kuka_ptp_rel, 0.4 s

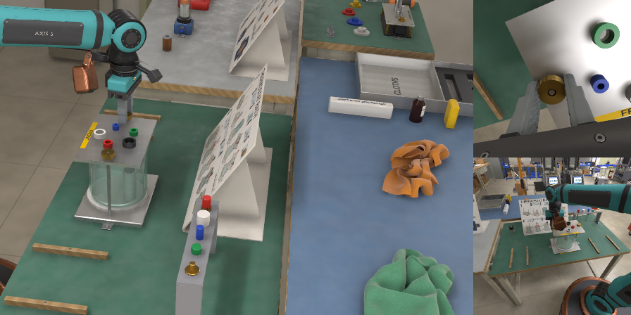R joints -15 -13 113 0 79 -138, 505 116 951, 0 0 -100, -45 -89 0, 27. Camera 334 -1427 1841, 24 80 -54, 97 -24 7

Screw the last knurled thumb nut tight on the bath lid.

PTP_REL {A1 -0.12, A2 0.24, A3 -0.18, A4 -0.16, A5 0.08, A6 47.87}
GRIP(16.7)
